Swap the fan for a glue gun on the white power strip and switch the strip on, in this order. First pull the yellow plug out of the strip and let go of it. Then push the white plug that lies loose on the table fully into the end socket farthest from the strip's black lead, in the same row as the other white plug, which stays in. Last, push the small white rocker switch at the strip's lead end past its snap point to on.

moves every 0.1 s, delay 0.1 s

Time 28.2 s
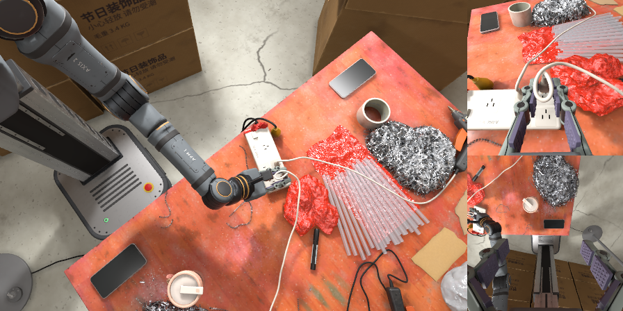C574 R453611211500600500422500437106e384579247 L532732299578554531534504406021e432677337

L497505501500499499500
L496511501499499499500
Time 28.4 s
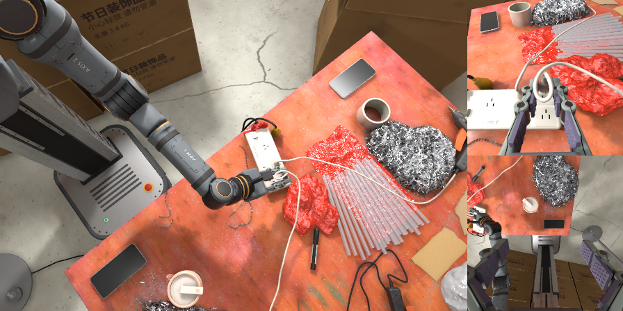C574 R453611212500600500422500437106e384579247 L532733299578554531534504406021e432677336

L496515500
L497514500
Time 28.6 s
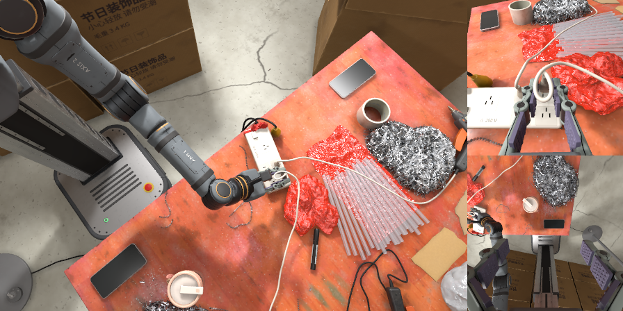C574 R453611212500600500422500437106e384579247 L531736299579553531535503406021e432677335

L498513500
L498511500
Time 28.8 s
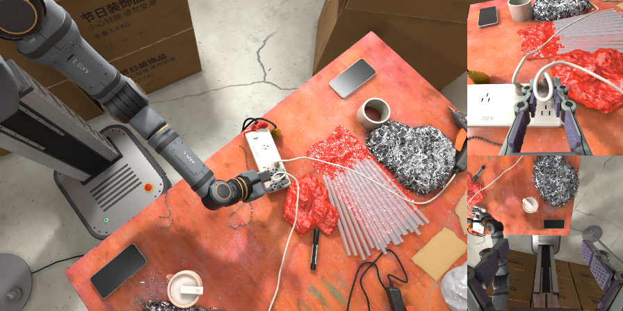C574 R453611211500600500422500437106e384579247 L531738299579553531535503406021e432677334

L498507500
L498503500
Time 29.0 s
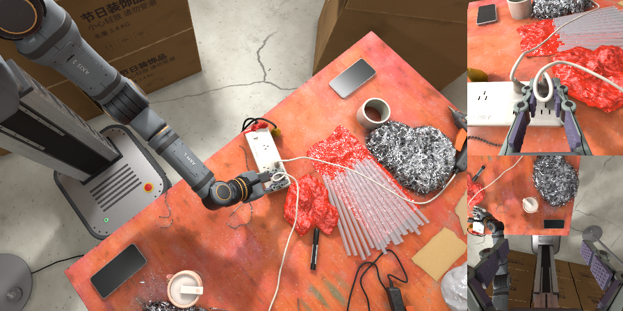C574 R453611212500600500422500437106e384579247 L531740299579554531535503406021e432677333

hold
hold
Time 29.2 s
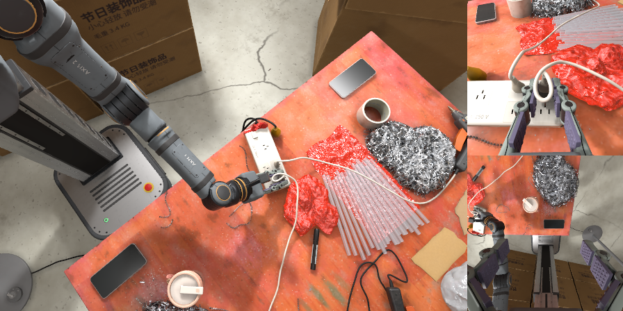C574 R453611211500600500422500437106e384579247 L531741299579554531535503406021e432677333

L499498501
hold
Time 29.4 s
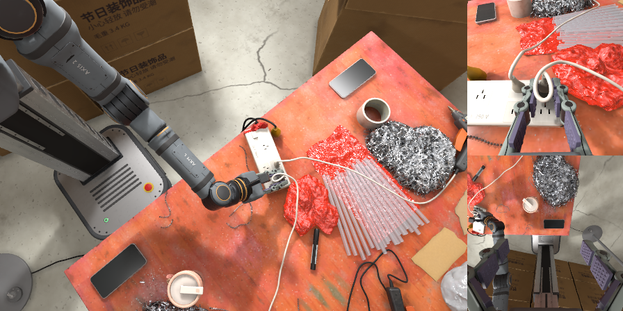C574 R453611212500600500422500437106e384579247 L531741299579554531535503406021e432677333

hold
hold
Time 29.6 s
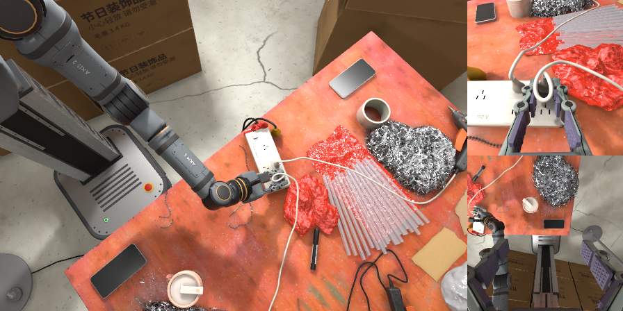C574 R453611211500600500422500437106e384579247 L531740299579554531535503406021e432677333

L500502501500500501500
L501507502499500502500
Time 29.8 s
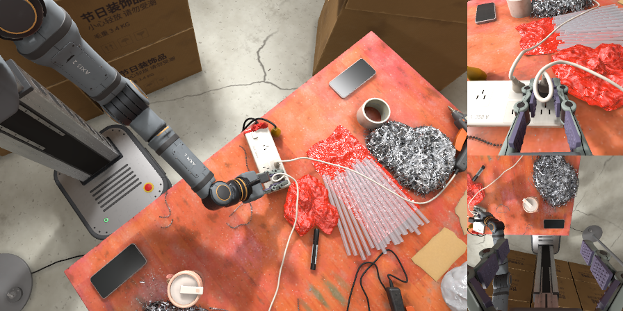C574 R453611211500600500422500437106e384579247 L531741299579554531535503406021e432677333

L502510502499500503500
L502514502499500504500
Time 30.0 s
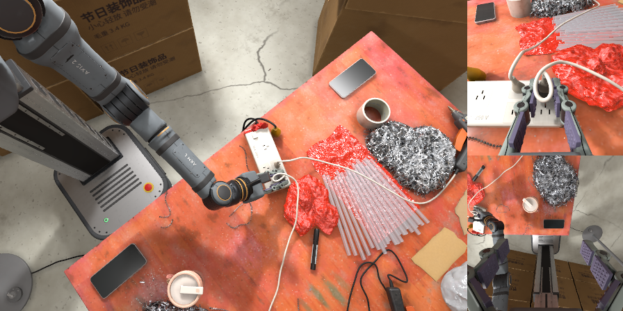C574 R453611212500600500422500437106e384579247 L531741299578554530535502406021e433676333

L502515502499500504500
L502514502
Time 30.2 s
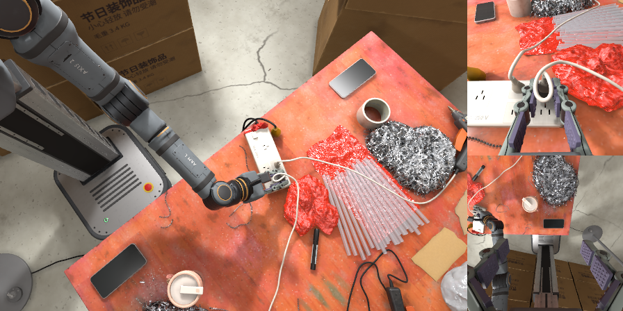C574 R451611212500600500422500437106e384580247 L531741299578554531535503406021e434675332

L501508502499500502500
L499503502500500500500
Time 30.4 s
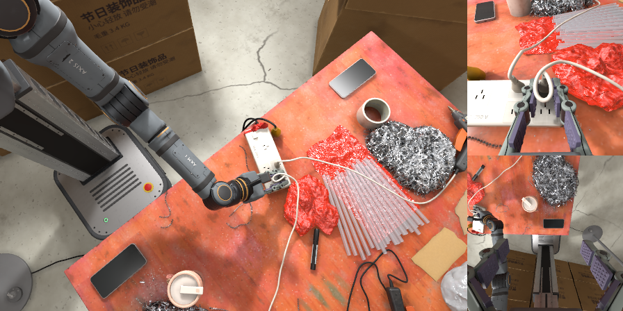C574 R452611212500600500422500437106e384580247 L531741299578554531535502406021e434675332

L498500501
Re498495502 L498497501501500499500
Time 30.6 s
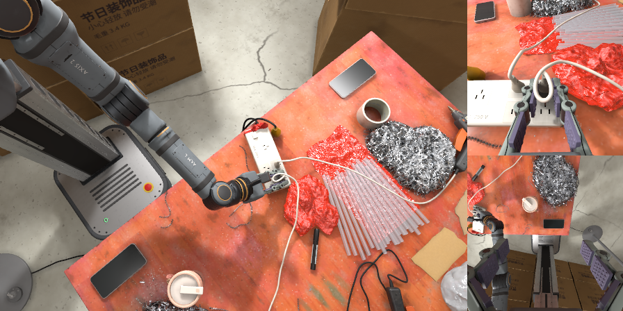C574 R453612211500600500422500437106e384580247 L531741299578554531535502406021e433676333

L498496501
R496498502
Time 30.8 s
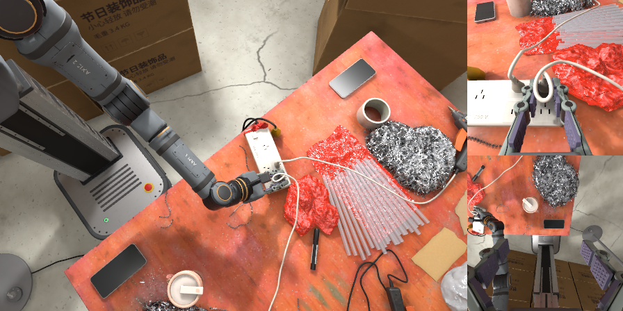C574 R454612211500600500422500437106e384579247 L531741299578554531535502406021e433676333

hold
hold
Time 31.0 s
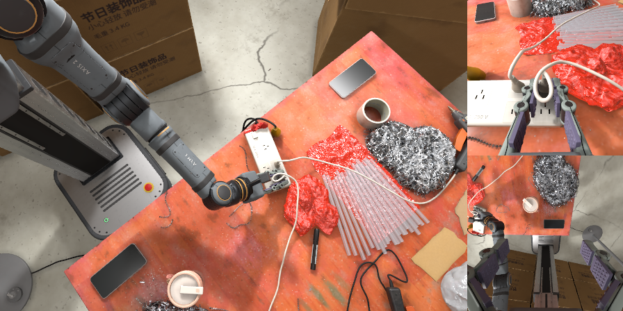C574 R454611212500600500422500437106e384578247 L531741299579554531535502406021e432676333

hold
hold
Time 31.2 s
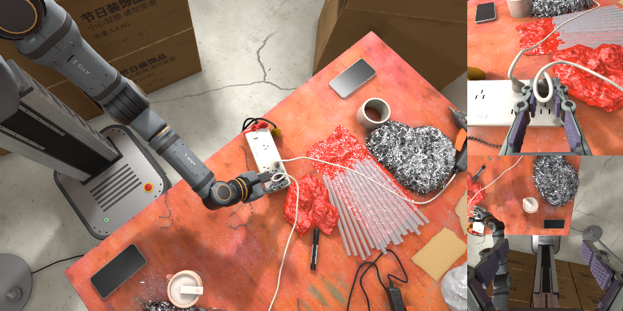C574 R454611212500600500422500437106e384578247 L531741299579553530535502406021e432676333

L498498500
L498500500501500500510
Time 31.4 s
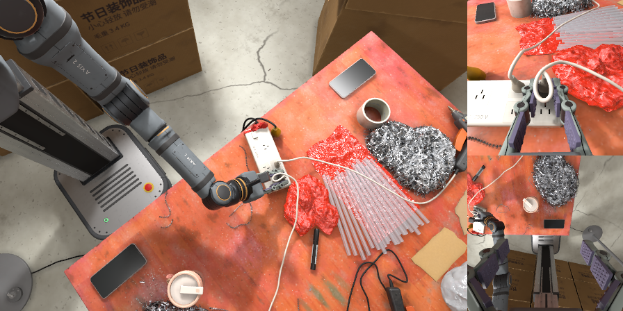C574 R454611212500600500422500437106e384578247 L531741299579553530535502406021e432676333

hold
hold
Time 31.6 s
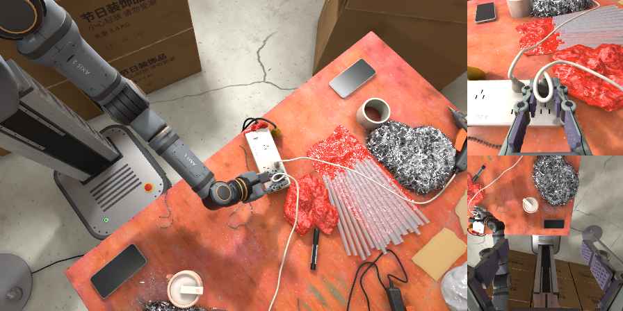C574 R453611212500600500422500437106e383578247 L531741299579553531535502406021e432676333

hold
hold
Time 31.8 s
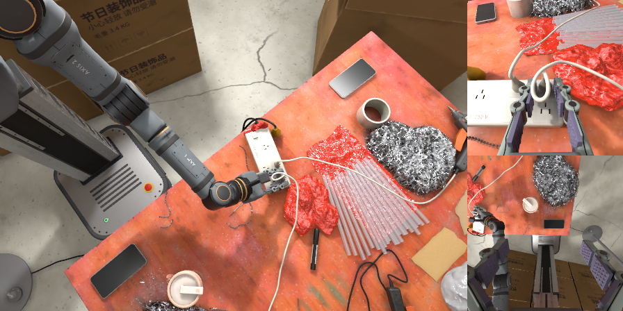C574 R453611212500600500422500437106e384578247 L531741299579553531535503406031e432676333

hold
hold
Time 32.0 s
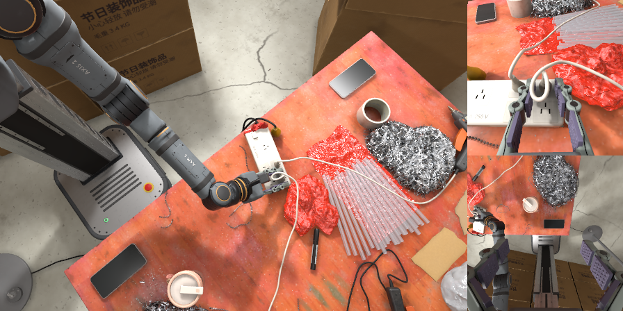C574 R453611212500600500422500437106e384578247 L531741299579553531535503406031e433676333

hold
L490492497
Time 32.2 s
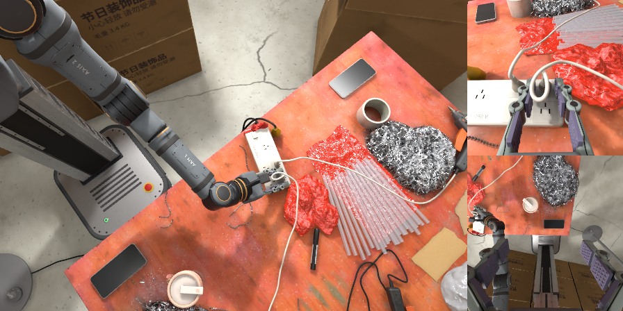C574 R453611212500600500422500437106e384578247 L531741299579553531535503406031e433676333

L481486495
L472481496499500501500
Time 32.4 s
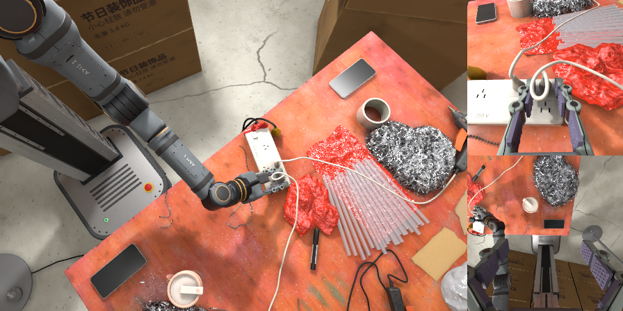C574 R454611212500600500422500437106e384578247 L529739298579553531535503406031e430677334

L469479503499500503491
L470479521497500507500
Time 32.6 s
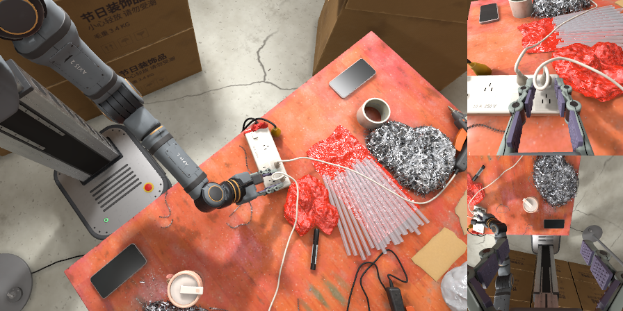C574 R453611212500600500422500437106e384578247 L524736298578555530535502406030e426679337

L472481539495500512483
L475484554493500515500
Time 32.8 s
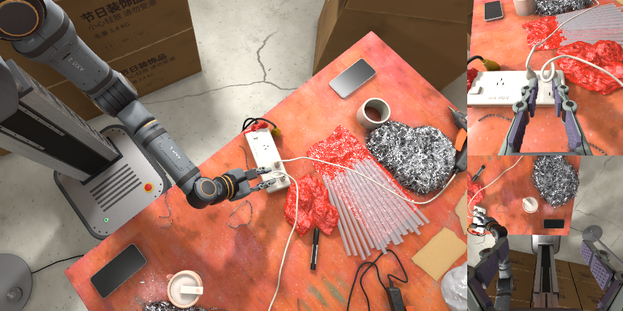C574 R453611211500600500422500437106e384578247 L519733303575560529535502406013e423680345

L477488560492501517494
L483497561492501517500
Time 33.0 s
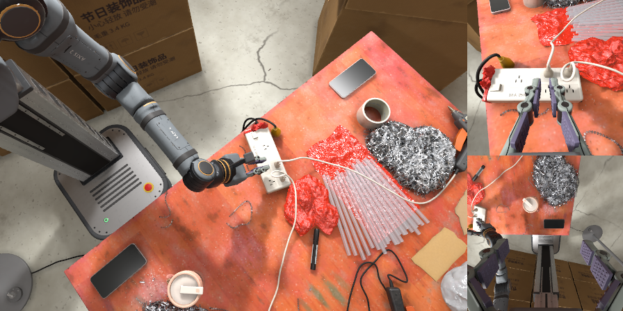C574 R453611212500600500422500437106e384578247 L515730315567570524534500406004e424679359

L490505557493501517492
L496511547495500514500
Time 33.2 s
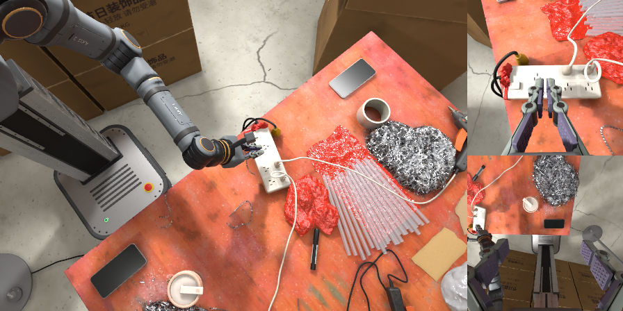C574 R453611212500600500422500437106e384578247 L513731323562575521533500406000e428673373

L501511536496500511500
L501508522
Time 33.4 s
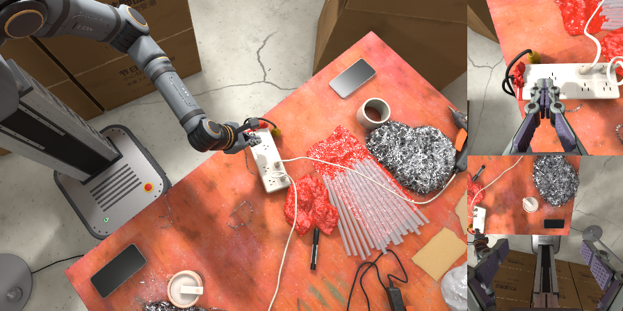C574 R453611212500600500422500437106e384578247 L513734329557580519533500406000e433668381

hold
L499500503
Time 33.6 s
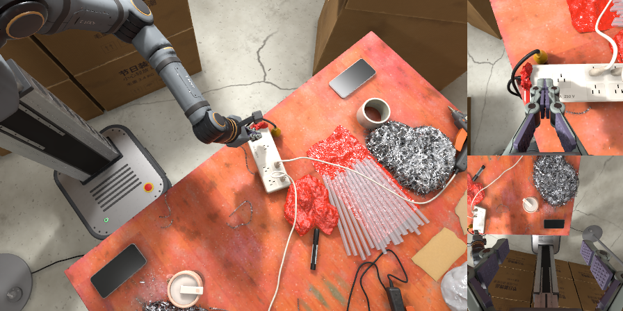C574 R453611212500600500422500437106e384578247 L514735332554582519533499406000e435666383

hold
hold
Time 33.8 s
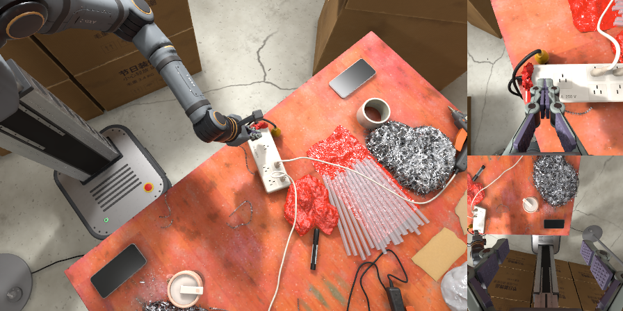C574 R453611212500600500422500437106e384578247 L514735332554582519533500406000e435666383

hold
L499506500
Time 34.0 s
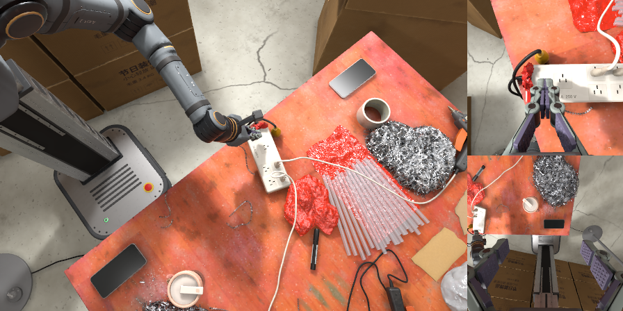C574 R453611212500600500422500437106e384578247 L514735332554582519533500406000e435666383

L500512500
L499514500500500501500
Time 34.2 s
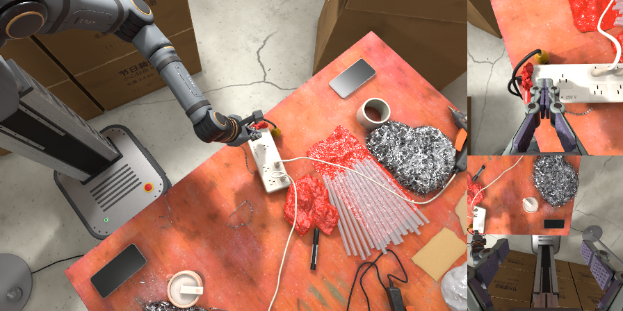C574 R453611212500600500422500437106e384578247 L514737332554582519533500406000e434667382

L499512500
L499509500
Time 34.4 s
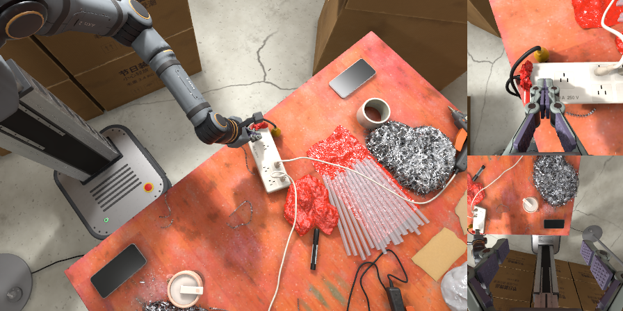C574 R453611212500600500422500437106e384578247 L514739332554582519533500406000e433668381

L499509500
L499510501
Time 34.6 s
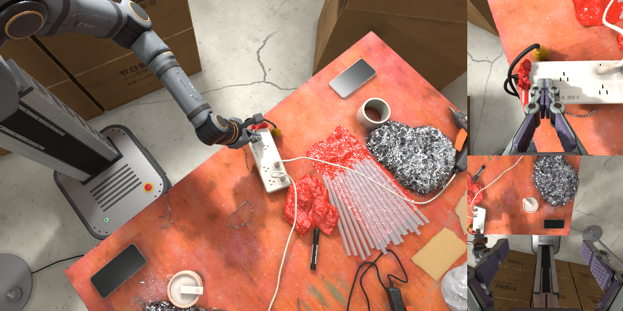C574 R453611212500600500422500437106e384578247 L514740331554582519533500406000e433669380

L499511502
hold
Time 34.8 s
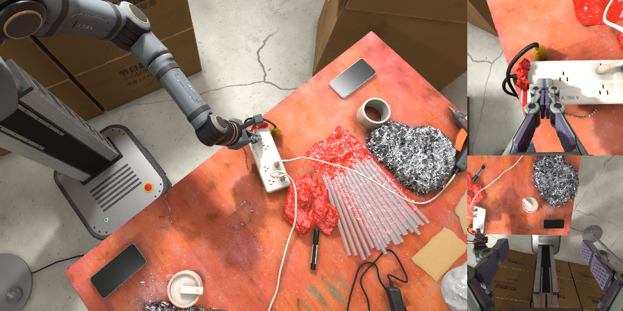C574 R453611212500600500422500437106e384578247 L514741331555582519533500406000e432669379

hold
hold
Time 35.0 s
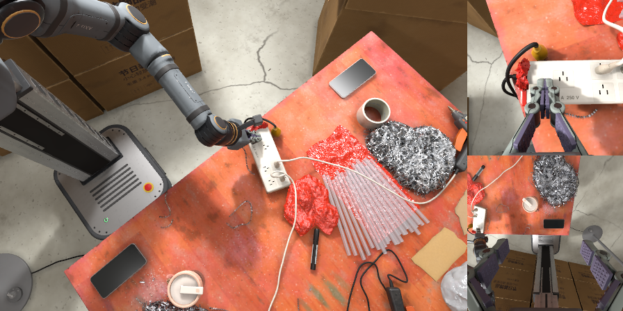C574 R452611212500600500422500437106e384579247 L514741331555582519533500405000e432669379

hold
hold
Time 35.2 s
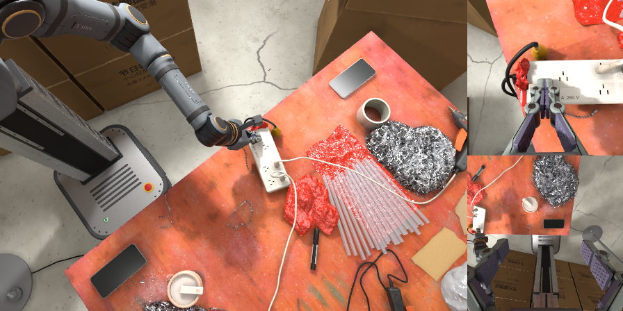C574 R453611212500600500422500437106e384579247 L514741331555582519533500406000e432669379

hold
L498498503
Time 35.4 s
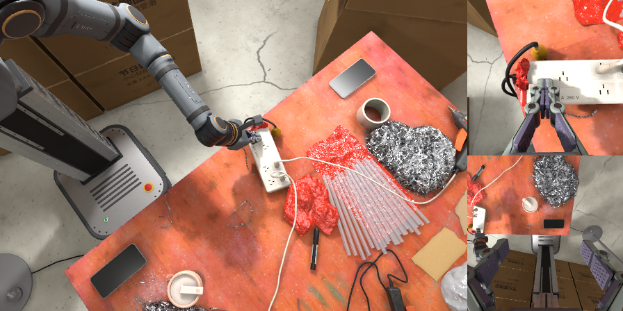C574 R453611212500600500422500437106e384579247 L514741331555582519533500406000e432669378

L497486502500500501515
L493471499
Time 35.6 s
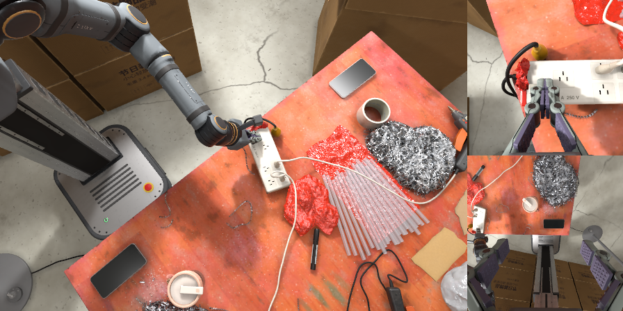C574 R453612212500600500422500437106e384579247 L514740332554582519533500406000e433669380

L488457494500500500540
L480450489500500500540
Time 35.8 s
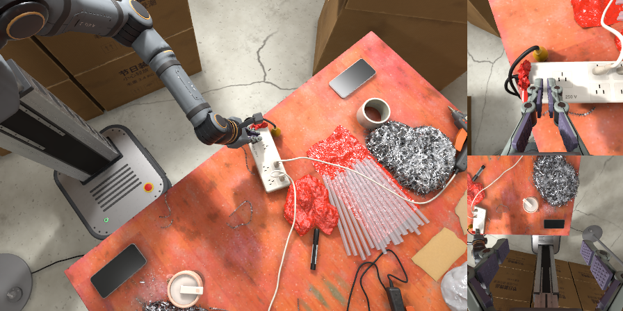C574 R454612212500600500422500437106e384579247 L513734331554582519533500405018e434666383

L475451486500499500540
L477460486500500500538
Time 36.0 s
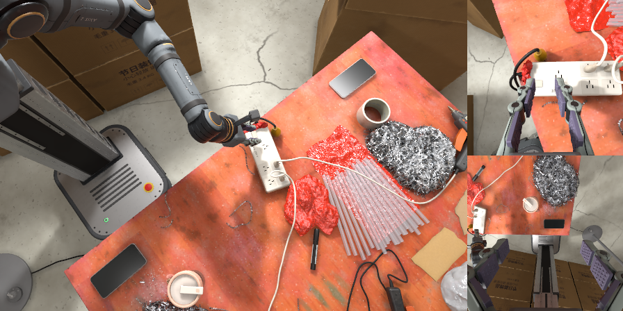C574 R453611212500600500422500437106e384578247 L509726329554582519533500406046e436663386

L482470489
L489482494
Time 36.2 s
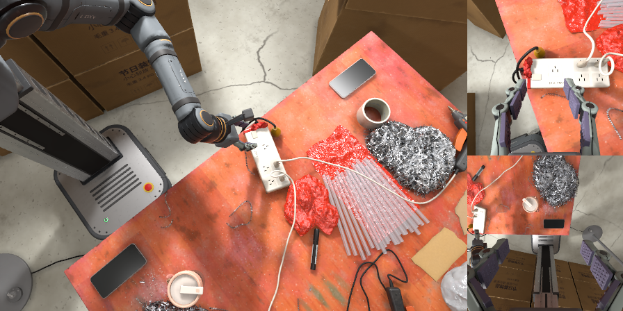C574 R453611212500600500422500437106e384578247 L506720326554582519533500405070e437662387

hold
hold
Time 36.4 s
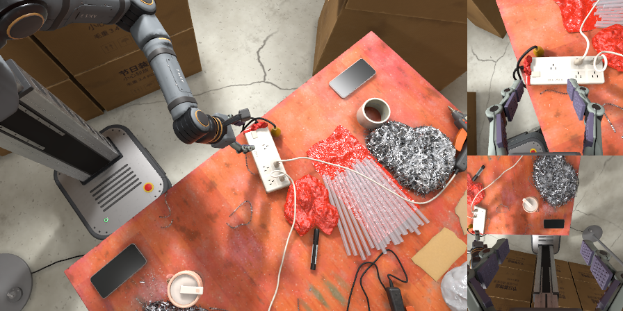C574 R453611212500600500422500437106e384578247 L504718326554582519533500405070e437661387

hold
hold
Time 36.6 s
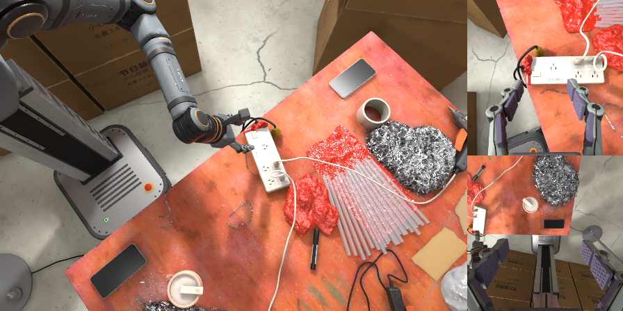C574 R453611212500600500422500437106e384578247 L504718326554582519533500406070e437661387

hold
hold
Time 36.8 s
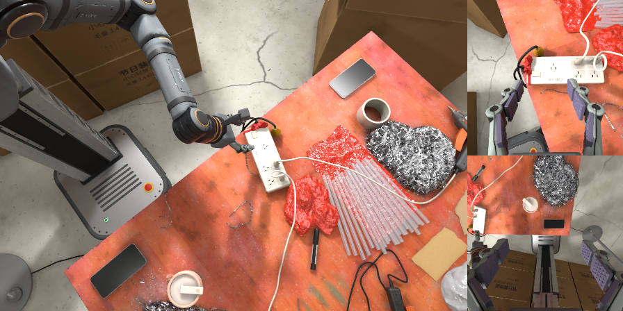C574 R453611212500600500422500437106e384578247 L504718326554582519533500406070e437662387

hold
hold
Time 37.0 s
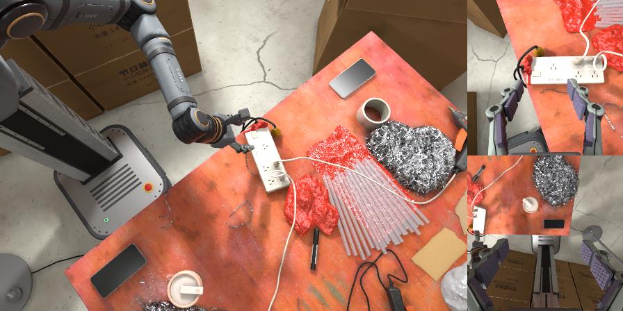C574 R453611212500600500422500437106e384578247 L504718326554582519533500406070e437662387

hold
hold
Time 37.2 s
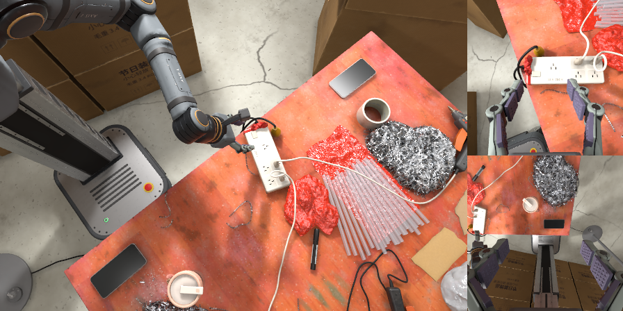C574 R453611212500600500422500437106e384578247 L504718326554582519533500406070e437662387

hold
hold
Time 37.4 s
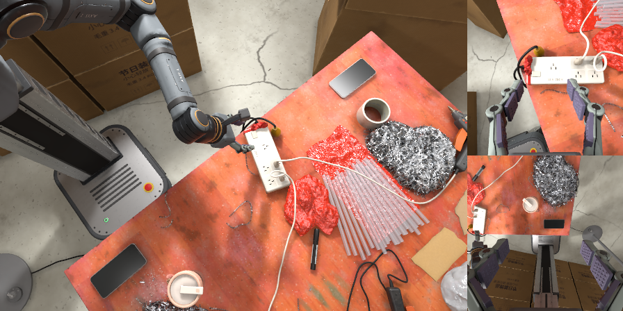C574 R453611212500600500422500437106e384578247 L504718326554582519533500406070e437662387

hold
hold
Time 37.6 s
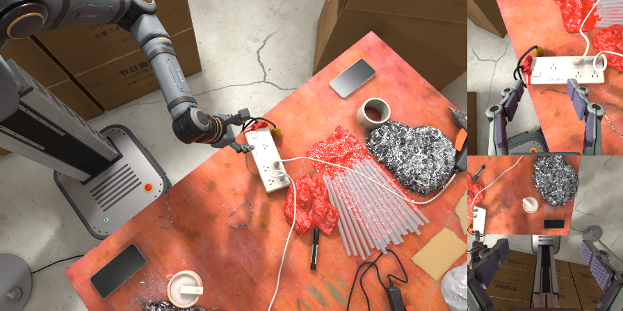C574 R453611212500600500422500437106e384578247 L504718326554582519533500406070e437662387

hold
hold
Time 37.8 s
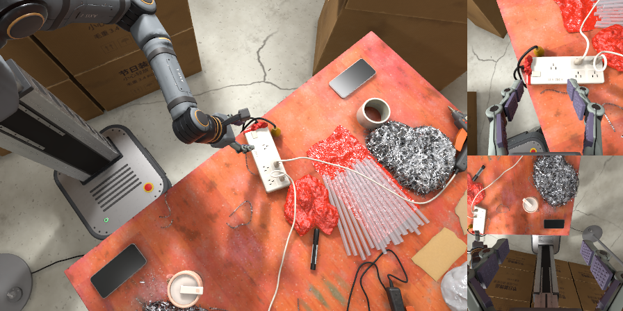C574 R453611212500600500422500437106e384578247 L504718326554582519533500406070e437662387

done
